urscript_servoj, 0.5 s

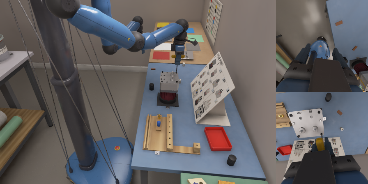R joints -43 47 51 1 -98 -141, 520 206 1074, -1 1 -100, -9 100 1, 19. L joints 62 -1 112 0 -111 0, 239 516 1003, 0 0 -100, 88 -47 0, 77. Torso joints 845. Base. Camera 430 -914 1650, -12 80 -59, 99 12 -3
servoj([-0.7588, 0.8194, 0.8957, 0.0139, -1.7160, -2.4663]) # right
rq_move(202) # right
servoj([1.0836, -0.0173, 1.9596, 0.0001, -1.9450, -0.0021]) # left
rq_move(45) # left
set_torso([0.845])
set_base([0.000, 0.000, 0.0000])

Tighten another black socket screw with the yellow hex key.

servoj([-0.7609, 0.8254, 0.8716, 0.0078, -1.7044, -2.4652]) # right
rq_move(254) # right
set_base([0.000, 0.000, -0.0001])
